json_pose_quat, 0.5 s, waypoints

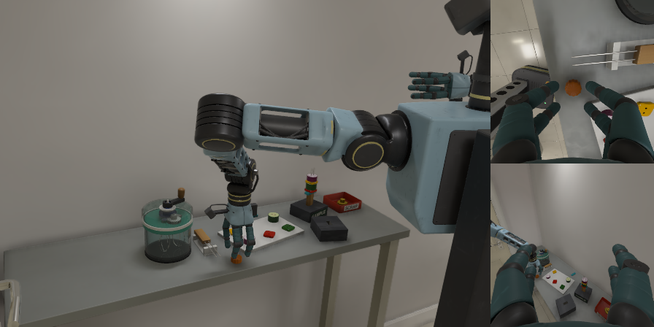R 420 -48 477, 40 91 -7, 92 -40 2, 112, tips 19 -66 131, 19 66 131, -19 66 131, -19 -66 131. L 316 434 46, 0 -1 -100, 97 22 0, 37, tips 19 26 131, 19 -26 131, -19 -27 131, -19 26 131. Base. Camera -729 581 648, 94 -14 -33, -13 -99 5
{"right": {"position": [0.420, -0.048, 0.477], "rotation": [0.366, -0.608, -0.408, -0.574], "gripper": 0.112, "thumb": [0.019, -0.066, 0.131], "index": [0.019, 0.066, 0.131], "middle": [-0.019, 0.066, 0.131], "ring": [-0.019, -0.066, 0.131]}, "left": {"position": [0.316, 0.434, 0.046], "rotation": [0.002, 0.624, 0.782, -0.004], "gripper": 0.037, "thumb": [0.019, 0.026, 0.131], "index": [0.019, -0.026, 0.131], "middle": [-0.019, -0.027, 0.131], "ring": [-0.019, 0.026, 0.131]}, "base": [0.000, 0.000, 0.000]}

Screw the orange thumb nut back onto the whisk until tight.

{"right": {"position": [0.420, -0.049, 0.477]}, "left": {"position": [0.317, 0.438, 0.031], "rotation": [0.000, 0.624, 0.782, 0.002], "gripper": 0.027, "thumb": [0.019, 0.022, 0.131], "index": [0.019, -0.021, 0.131], "middle": [-0.019, -0.021, 0.131], "ring": [-0.019, 0.020, 0.131]}}
